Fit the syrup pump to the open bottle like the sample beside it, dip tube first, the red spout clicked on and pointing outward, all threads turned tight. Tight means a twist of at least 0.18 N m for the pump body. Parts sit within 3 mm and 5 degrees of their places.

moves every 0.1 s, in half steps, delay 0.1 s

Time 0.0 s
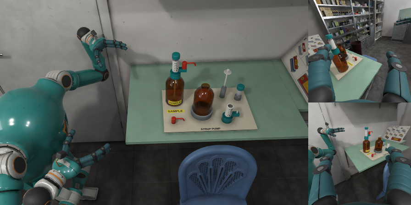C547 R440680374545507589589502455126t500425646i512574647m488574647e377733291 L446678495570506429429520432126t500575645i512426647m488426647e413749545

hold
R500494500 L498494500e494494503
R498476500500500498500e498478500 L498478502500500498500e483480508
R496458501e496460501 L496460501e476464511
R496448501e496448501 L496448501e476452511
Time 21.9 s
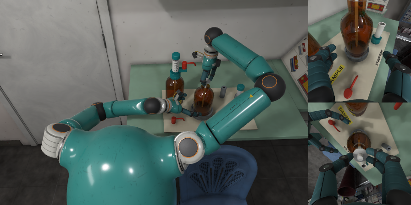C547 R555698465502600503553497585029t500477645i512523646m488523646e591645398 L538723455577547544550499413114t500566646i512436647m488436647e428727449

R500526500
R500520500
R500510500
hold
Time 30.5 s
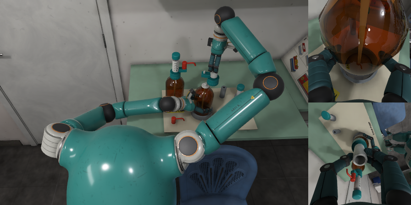C547 R561676464501600500466501406022t500479645i512518646m488518646e590645400 L554734468577547544550498414087t500554645i512450647m488449646e437726446

R479502509500432500500
R485500506500448500500
R494500503500470500500
hold
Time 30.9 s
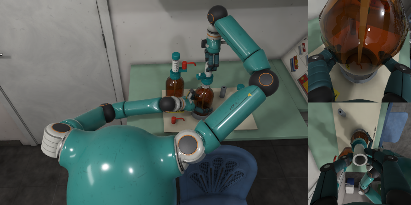C547 R555676466501600500517500401022t500479645i512518646m488518646e588646405 L554734468577547544550498414087t500554645i512450647m488449646e437726446

hold
R500510500497502504500e501498496
R500522500495504505500
R502524500
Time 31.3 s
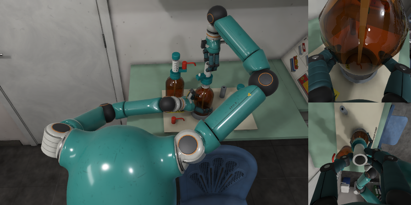C547 R555678466500600498520499402022t500479645i512518646m488518646e588646405 L554734468577547544550498414087t500554645i512450647m488449646e437726446

R502522500
R500520500
R500518500
R500512500502500498500
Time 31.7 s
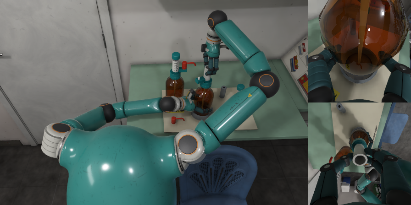C547 R555682466499600498519498402022t500479645i512518646m488518646e589648404 L554734468577547544550498414087t500554645i512450647m488449646e437726446

R498506500505504497500
R500502500505526497500
R502502500502552498500
R502502500500578500500e499492496
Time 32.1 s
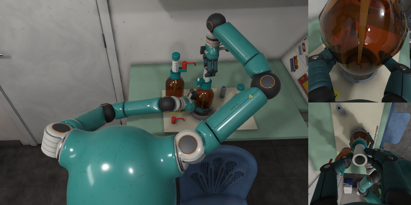C547 R555684466501600500511500401022t500479645i512518646m488518646e590648403 L554734468577547544550498414087t500554645i512450647m488449646e437726446

R502502500498598500500
R502502500500604500500
R502502500500606500500e499492494
R504502501500606500500
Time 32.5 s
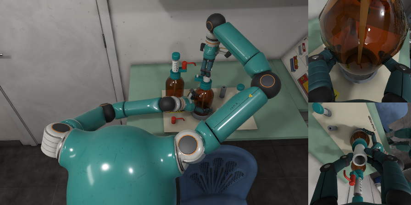C547 R555684466501600500447500415022t500479645i512518646m488518646e589647403 L554734468577547544550498414087t500554645i512450647m488449646e437726446

R502502500500606500500
R502502500500606502500e499492492
R502502498500606502500
R502502498500606500500
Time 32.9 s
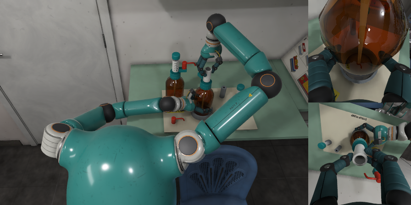C547 R556684466501600500402501480022t500479645i512518646m488518646e589645402 L554734468577547544550498414087t500554645i512450647m488449646e437726446

R502502498498604500500e497490494
R502502498498606500500
R500502498500606500500i500487496m500487495
R500502498500606500500
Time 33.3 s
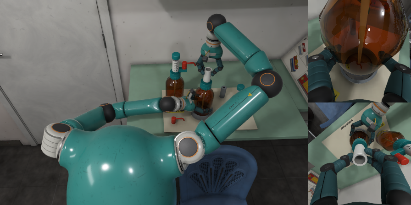C547 R556684466501600500417501556022t500479645i512518646m488518646e588643401 L554734468577547544550498414087t500554645i512450647m488449646e438726446

R502502498500606500500e497490494
R500502500498604500500
R500502498498604502500
R500502500500606502500e497490494
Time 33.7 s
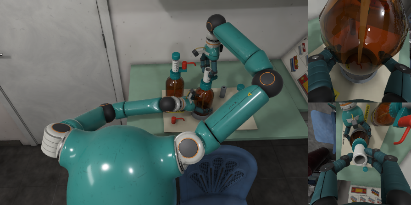C547 R556684466501600500482500598022t500479645i512518646m488518646e588641400 L554734467577547544550498414087t500554645i512450647m488449646e438726446

R500502500500606500500
R498502500498606500500
R498502500498606502500e494490497
R498502500500604502500
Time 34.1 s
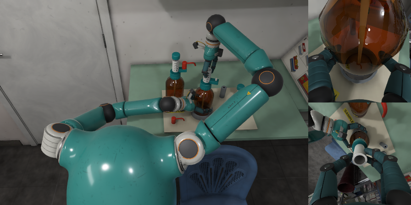C547 R555685465501600500558499581022t500479645i512518646m488518646e587640399 L554734467577547544550498414087t500554645i512450647m488449646e437726446

R498502500500606500500
R498502502498606500500
R498502502498604502500
R500502502500606502500
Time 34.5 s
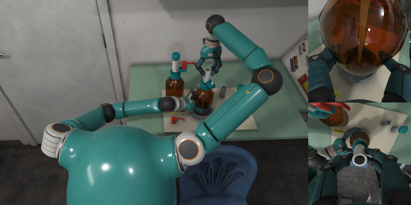C547 R555685466501600500600499505022t500479645i512518646m488518646e586638399 L554734467577547544550498414087t500554645i512450647m488449646e437726446

R500502502500602500500
R500502502500588500500
R500502502500568500500
R500502502500538500500
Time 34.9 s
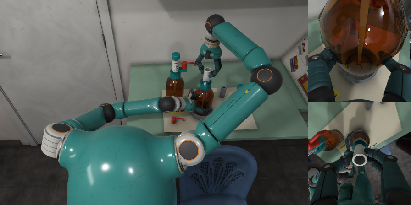C547 R555685466501600500583499445022t500479645i512518646m488518646e585637398 L554734468577547544550498414087t500554645i512450647m488449646e437726446

hold
R500502502502502502500
hold
hold
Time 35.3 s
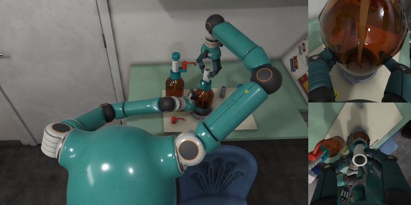C547 R555685466501600500572499431022t500479645i512518646m488518646e585637398 L554734468577547544550498414087t500554645i512450647m488449646e437726446

Rt500512496i500490497m500490497
Rt500504499i500497499m500497499
Rt500499500i500501500m500501500
Rt500498500i500502500m500502500
Rt500497500i500503500m500503500
Rt500496500i500504500m500504500
Rt500496500i500507500m500507500
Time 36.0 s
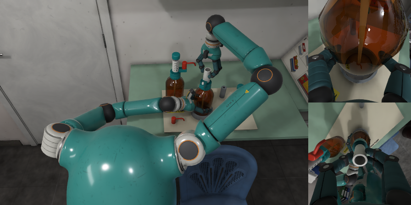C547 R555685466501600500572500431029t500476645i512521647m488521646e586637398 L554734468577547544550498414087t500554645i512450647m488449646e437726446

hold
hold
Ri500501500m500501500
R500500500500496500500
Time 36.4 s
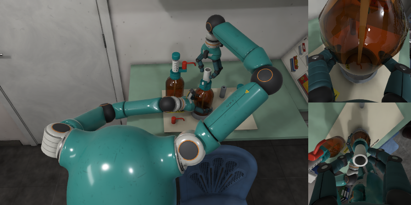C547 R555685466501600500572500431038t500472645i512527647m488527646e586637398 L554734468577547544550498414087t500554645i512450647m488449646e437726446

R500500500500472498500e498496500
R500500500500442498500
R498500498500414500500
R500502498500394500500
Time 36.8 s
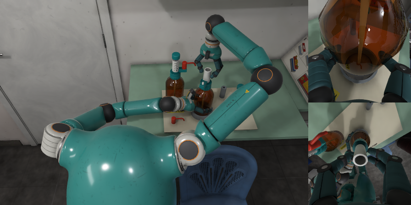C547 R555685466501600500590499456038t500472645i512527647m488527646e586637398 L554734468577547544550498414087t500554645i512450647m488449646e437726446

R500500498500386500500e504508503
R500500498500386498500
R500500498500386498500
R502500498500384500500e506510503
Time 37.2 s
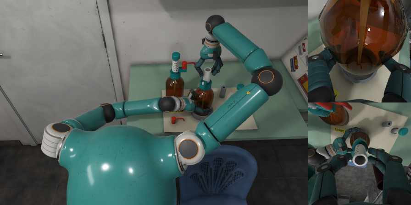C547 R555685465501600500592499539038t500472645i512527647m488527646e587639399 L554734468577547544550498414087t500554645i512450647m488449646e437726446

R502500500500384500500
R502500500500384500500
R502502500500386500500e504508503
R502500500502386500500
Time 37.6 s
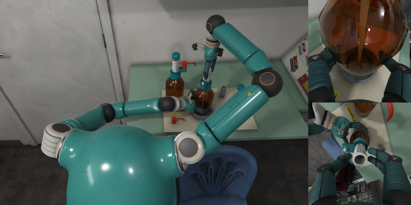C547 R556685465501600500529500596038t500472645i512527647m488527646e588642400 L554734468577547544550498414087t500554645i512450647m488449646e437726446

R500500498502386500500
R502500498500384498500e504508503
R502500500500384498500
R500500502500384500500
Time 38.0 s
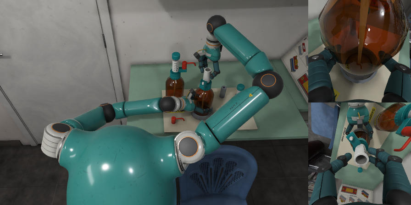C547 R556685465501600500445501584038t500472645i512527647m488527646e589644400 L554734468577547544550498414087t500554645i512450647m488449646e437726446

R502502502500386500500e501506504
R502500502500386498500
R500498502500386498500
R500500502500386500500
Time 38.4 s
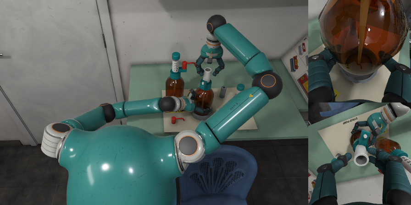C547 R556685466501600500401501512038t500472645i512527647m488527646e590645401 L554734468577547544550498414087t500554645i512450647m488449646e437726446

R500500500500386500500e502506502
R500500500500384500500
R498500502502384500500
R500502502502384500500e502506502
